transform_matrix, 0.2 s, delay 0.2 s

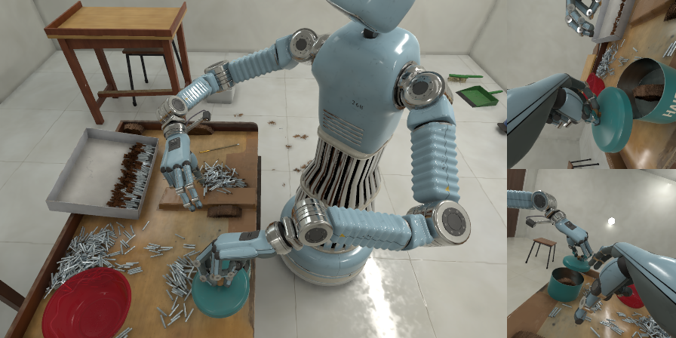R 604 -109 165, -6 45 -89, 63 71 31, 108, tips 16 26 127, 26 152 128, 7 154 127, -10 63 72, -21 61 63. L 706 106 137, 45 24 -86, -55 83 -5, 12, tips 16 -74 127, 26 -104 127, 7 -101 126, -9 -65 58, -22 -63 51. Camera 855 366 782, -48 -50 -72, -72 69 0
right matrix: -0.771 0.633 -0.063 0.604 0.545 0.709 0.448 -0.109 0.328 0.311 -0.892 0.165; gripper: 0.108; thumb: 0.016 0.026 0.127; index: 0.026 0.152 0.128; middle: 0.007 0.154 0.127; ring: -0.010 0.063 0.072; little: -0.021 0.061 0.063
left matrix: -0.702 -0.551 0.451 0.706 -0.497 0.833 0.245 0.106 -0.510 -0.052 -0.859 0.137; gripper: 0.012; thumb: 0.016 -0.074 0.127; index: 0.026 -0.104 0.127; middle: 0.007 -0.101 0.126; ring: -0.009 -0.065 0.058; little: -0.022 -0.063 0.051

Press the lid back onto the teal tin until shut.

right matrix: -0.693 0.713 -0.101 0.586 0.560 0.622 0.547 -0.168 0.453 0.323 -0.831 0.172; thumb: 0.016 0.022 0.127; index: 0.026 0.155 0.128; middle: 0.007 0.155 0.127; little: -0.020 0.061 0.063
left matrix: -0.711 -0.549 0.440 0.658 -0.488 0.835 0.254 0.059 -0.507 -0.034 -0.861 0.136; gripper: 0.000; thumb: 0.017 -0.082 0.124; index: 0.025 -0.098 0.125; middle: 0.006 -0.098 0.125; ring: -0.010 -0.065 0.057; little: -0.021 -0.063 0.051
